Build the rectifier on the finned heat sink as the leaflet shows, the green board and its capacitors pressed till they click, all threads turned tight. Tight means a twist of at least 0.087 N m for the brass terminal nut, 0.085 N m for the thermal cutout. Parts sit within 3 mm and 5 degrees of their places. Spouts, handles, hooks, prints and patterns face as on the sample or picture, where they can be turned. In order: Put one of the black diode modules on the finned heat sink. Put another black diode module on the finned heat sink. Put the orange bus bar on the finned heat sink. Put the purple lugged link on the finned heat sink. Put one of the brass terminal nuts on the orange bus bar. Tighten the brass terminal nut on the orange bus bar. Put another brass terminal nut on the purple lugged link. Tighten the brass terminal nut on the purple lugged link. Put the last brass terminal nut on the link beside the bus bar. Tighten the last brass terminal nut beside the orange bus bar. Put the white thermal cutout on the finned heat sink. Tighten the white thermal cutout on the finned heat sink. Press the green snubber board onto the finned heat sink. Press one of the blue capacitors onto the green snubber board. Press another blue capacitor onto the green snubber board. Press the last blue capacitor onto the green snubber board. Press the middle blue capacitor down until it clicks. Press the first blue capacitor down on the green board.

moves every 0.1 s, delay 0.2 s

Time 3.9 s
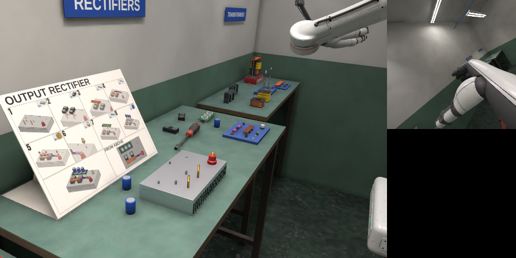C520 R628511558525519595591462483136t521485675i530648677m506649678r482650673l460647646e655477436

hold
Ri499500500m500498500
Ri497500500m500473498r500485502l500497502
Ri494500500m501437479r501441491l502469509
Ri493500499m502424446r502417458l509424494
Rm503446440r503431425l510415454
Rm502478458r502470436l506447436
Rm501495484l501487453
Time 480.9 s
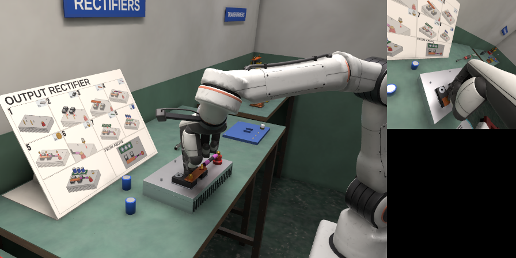C520 R503599437499600505483495598000t530563614i524568677m508562605r486557594l468555585e611532439

R496501502
R497501502i500496498
R497501502
R496501502i501495498
R496501502i500496499
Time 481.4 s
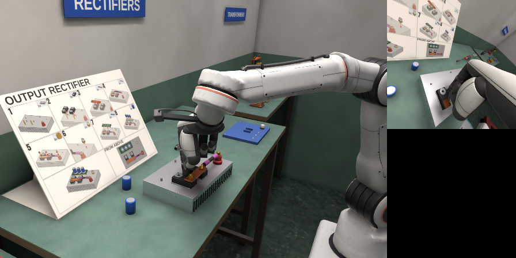C520 R501599438499600505483495598000t530563614i525567677m508562605r486557594l468555585e610533438

R496500502
R496499502i501495498
R495498503i500497499
R495497503i500498499
R496496502i500497498
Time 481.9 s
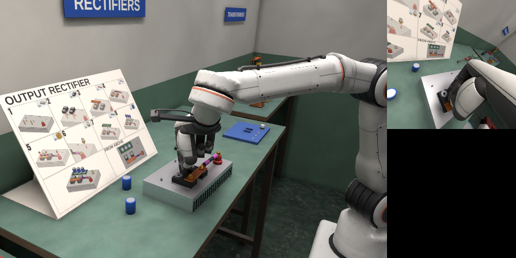C520 R500600439500600505483495598000t530563614i525567677m508562605r486557594l468555585e609533438

Ri500497499
R499497501i500500499
hold
Ri500499499
Ri500501500
hold
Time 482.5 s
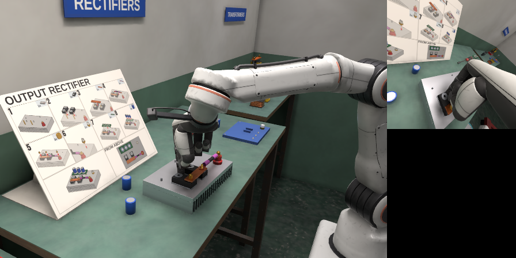C520 R498599440500600505483495598000t530562614i525567676m508562605r486557594l468555585e608533438

hold
R501496502i499502500
R501494504
R502490504i499503501
R503489502i499503501
R505487500i499502501
R506487499
R508488499
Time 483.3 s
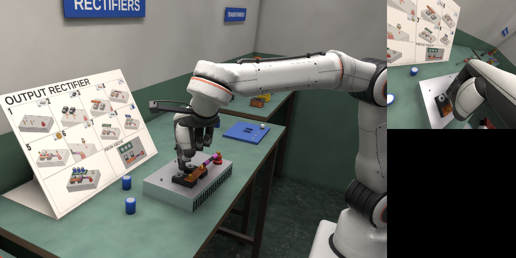C520 R499596441499600505482495598000t530562614i525566676m508562605r486557594l468555585e609533439

R508491499i500501500
R506495499
R505498499
Ri500499500
Ri500498500
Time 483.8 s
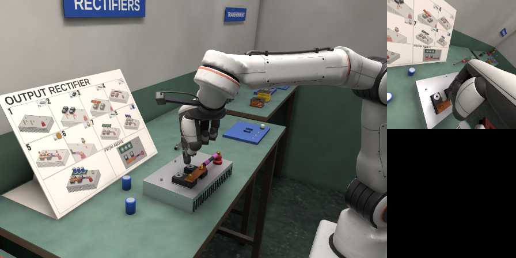C520 R502591441499600505482495598000t530563614i525568676m508562605r486557594l468555585e612532439

Ri500499500
Ri500501500
R501499500
hold
hold
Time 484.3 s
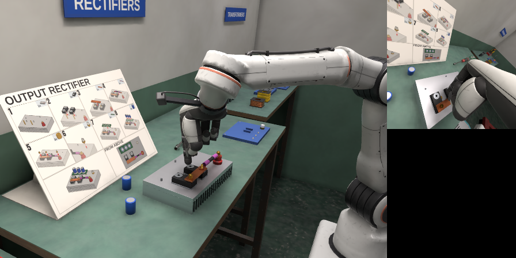C520 R502591440499600505482495598000t530562614i525566676m508562605r486557594l468555585e612532439

R500502500i499502501
R500504499
R501507497i500503501
R501508496
R501509497i500501500
R501508498
